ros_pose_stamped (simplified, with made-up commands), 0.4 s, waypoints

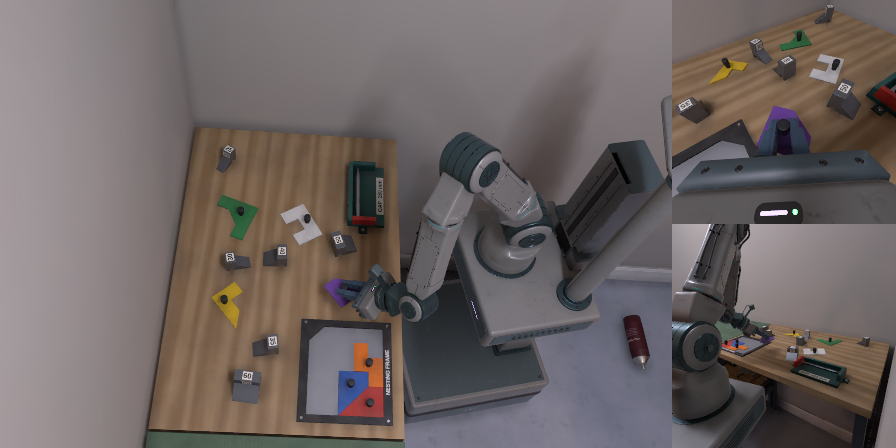R 500 52 81, 58 -53 -62, -67 -74 1, 16. Base. Camera 767 687 1581, -16 -47 -87, -98 19 8
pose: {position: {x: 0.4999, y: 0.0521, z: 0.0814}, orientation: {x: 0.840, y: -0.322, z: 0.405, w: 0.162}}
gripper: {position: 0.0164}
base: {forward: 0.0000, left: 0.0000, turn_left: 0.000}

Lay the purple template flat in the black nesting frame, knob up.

pose: {position: {x: 0.5349, y: 0.1083, z: 0.0801}, orientation: {x: 0.895, y: -0.105, z: 0.430, w: 0.054}}
gripper: {position: 0.0004}
